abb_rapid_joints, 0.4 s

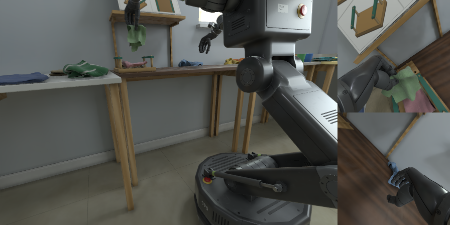R joints 126 39 -124 105 -121 42 -108, 600 -140 893, 17 4 -98, 96 24 18, 38, tips 15 20 124, 21 73 125, 4 73 125, -12 74 122, -28 75 109. L joints 131 68 -105 100 76 -60 36, 586 366 1030, 24 0 -97, -97 1 -24, 0, tips 14 -34 124, 20 -47 125, 4 -46 125, -12 -47 121, -28 -49 109. Torso joints 184. Base. Camera -452 625 848, 87 -38 -32, -41 -91 -3
T_ROB_R: MoveAbsJ [126.4,39.2,-124.2,105.4,-121.0,42.2,-108.4], vmax, fine, tool0;
T_ROB_R: g_MoveTo 37.7;
T_ROB_R: Set_thumb [14.9,20.4,124.4];
T_ROB_R: Set_index [21.1,73.0,125.4];
T_ROB_R: Set_middle [4.0,73.2,125.3];
T_ROB_R: Set_ring [-12.3,73.6,121.7];
T_ROB_R: Set_little [-28.0,75.5,109.2];
T_ROB_L: MoveAbsJ [130.8,68.4,-104.5,100.4,75.8,-59.6,36.4], vmax, fine, tool0;
T_ROB_L: g_MoveTo 0.0;
T_ROB_L: Set_thumb [13.9,-34.0,124.3];
T_ROB_L: Set_index [19.9,-47.3,124.6];
T_ROB_L: Set_middle [3.9,-45.7,124.9];
T_ROB_L: Set_ring [-12.4,-46.9,121.2];
T_ROB_L: Set_little [-28.0,-48.6,109.1];
Set_torso [184.5];
Set_base [0.0,0.0,0.0];

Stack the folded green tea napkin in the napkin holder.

T_ROB_R: MoveAbsJ [126.3,39.2,-124.2,105.3,-121.1,42.2,-108.4], vmax, fine, tool0;
T_ROB_R: Set_thumb [14.7,20.3,124.4];
T_ROB_R: Set_index [21.2,73.1,125.4];
T_ROB_R: Set_middle [3.9,73.8,125.4];
T_ROB_R: Set_ring [-12.4,73.7,121.7];
T_ROB_R: Set_little [-28.0,75.3,109.2];
T_ROB_L: MoveAbsJ [129.8,71.3,-105.4,98.6,75.0,-55.6,33.2], vmax, fine, tool0;
T_ROB_L: Set_thumb [17.7,-57.0,116.0];
T_ROB_L: Set_index [19.0,-35.5,119.4];
T_ROB_L: Set_middle [4.2,-40.7,121.6];
T_ROB_L: Set_ring [-12.4,-47.7,121.2];
T_ROB_L: Set_little [-27.9,-48.6,109.1];
Set_base [0.1,0.1,0.0];
